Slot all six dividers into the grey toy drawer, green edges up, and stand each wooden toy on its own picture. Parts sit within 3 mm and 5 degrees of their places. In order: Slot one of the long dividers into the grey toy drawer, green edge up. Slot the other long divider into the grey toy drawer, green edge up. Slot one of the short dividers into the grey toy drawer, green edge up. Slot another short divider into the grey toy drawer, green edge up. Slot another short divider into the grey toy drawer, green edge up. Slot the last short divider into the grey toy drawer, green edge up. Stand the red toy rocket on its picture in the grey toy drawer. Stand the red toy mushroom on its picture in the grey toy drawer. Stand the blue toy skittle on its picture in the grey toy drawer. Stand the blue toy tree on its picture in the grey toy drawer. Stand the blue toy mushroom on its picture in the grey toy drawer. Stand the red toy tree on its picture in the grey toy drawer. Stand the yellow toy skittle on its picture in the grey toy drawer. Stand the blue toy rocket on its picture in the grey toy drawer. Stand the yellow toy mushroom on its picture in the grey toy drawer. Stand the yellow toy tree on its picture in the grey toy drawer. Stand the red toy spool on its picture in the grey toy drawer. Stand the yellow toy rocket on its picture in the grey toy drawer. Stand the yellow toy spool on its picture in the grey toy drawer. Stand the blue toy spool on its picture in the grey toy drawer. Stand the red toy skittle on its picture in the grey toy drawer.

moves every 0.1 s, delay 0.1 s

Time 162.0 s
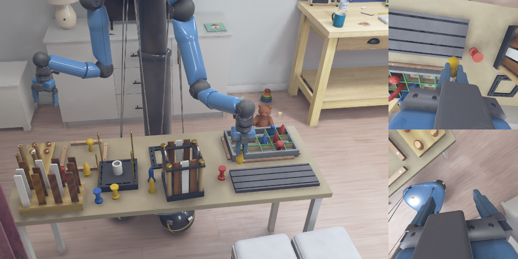C537 R323771664491599494404493527094e389744709 L558778584500600500400500493018e512736647

L540505538
L540504537
L540504537
L538504536
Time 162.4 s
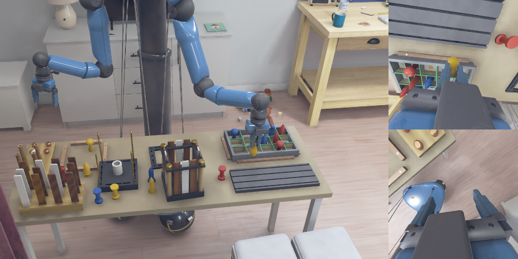C537 R323771664491599494404493527094e389744709 L577781603500600500400500493018e518736654

L534504533
L527503526
L519501518
L511501511
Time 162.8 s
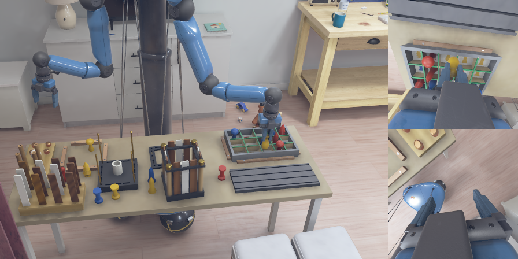C537 R323771664491599494404493527094e389744709 L590782615500600500400500493018e523736657

L505500505
hold
L500500500
L500500500
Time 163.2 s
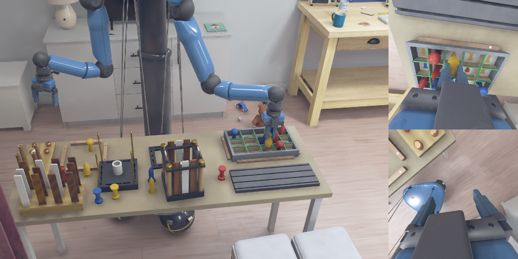C537 R323771664491599494404493527094e389744709 L593783618500600500400500493018e524735657

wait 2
L500505500
L500511500
L500517500
L500521500
